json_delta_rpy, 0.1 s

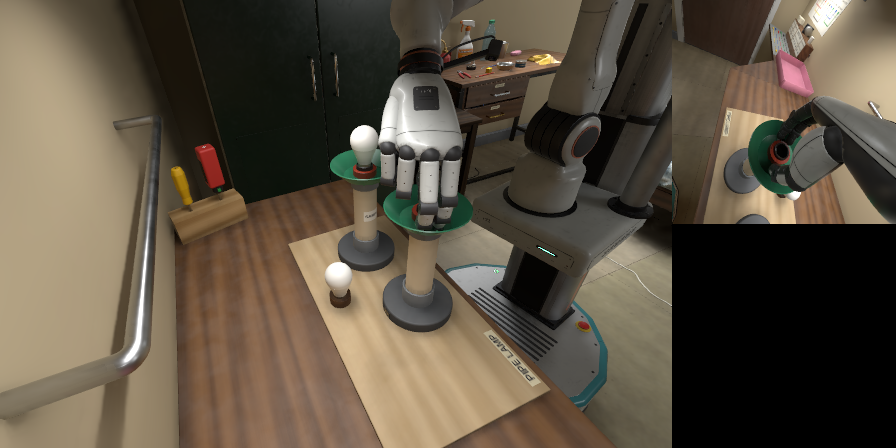R 528 37 247, 1 -1 -100, 63 78 0, 50, tips 21 31 176, 34 103 178, 9 103 178, -14 57 94, -30 56 84. Base. Camera 889 346 555, -42 -69 -59, -83 56 -6

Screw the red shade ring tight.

{"arm": {"position": {"x": 0.5, "y": -0.2, "z": 0.2}, "rotation": {"roll": 0.2, "pitch": -0.1, "yaw": 10.0}}}
